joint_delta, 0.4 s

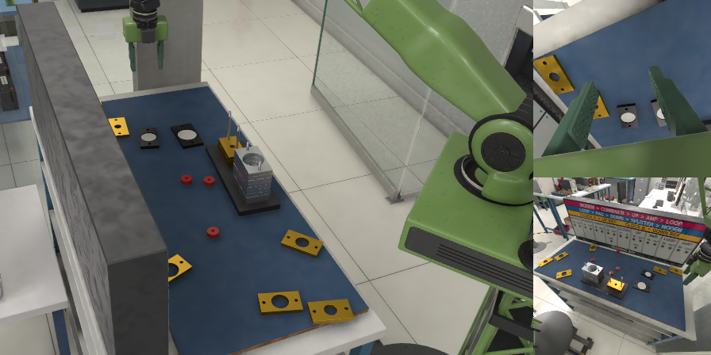R joints 7 57 79 1 44 37, 1008 -112 131, -1 1 -100, -70 -72 0, 63. Torso joints 813. Base. Camera 83 1128 973, 31 -72 -62, -88 -46 9

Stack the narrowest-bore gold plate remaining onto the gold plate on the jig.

R441502525498467555500 B500500500
